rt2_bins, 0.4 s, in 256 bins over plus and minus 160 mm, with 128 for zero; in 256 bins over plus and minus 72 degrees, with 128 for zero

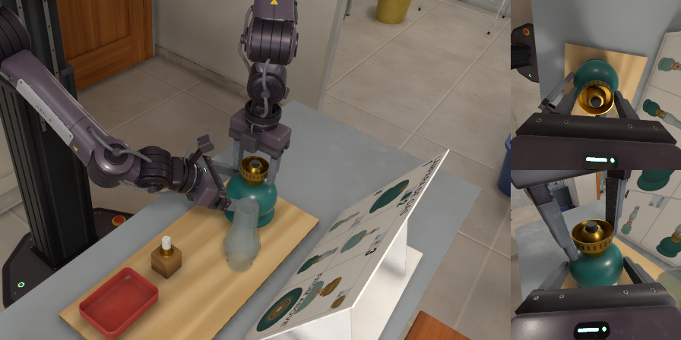R 505 74 78, 44 77 -46, 87 -50 0, 102. L 516 93 126, 0 0 -100, 99 12 0, 68. Base. Camera 940 -553 784, -42 64 -65, 78 62 11

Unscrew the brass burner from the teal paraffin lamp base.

0 128 128 128 128 128 128 38 128 128 128 128 128 128 150 128 128 128
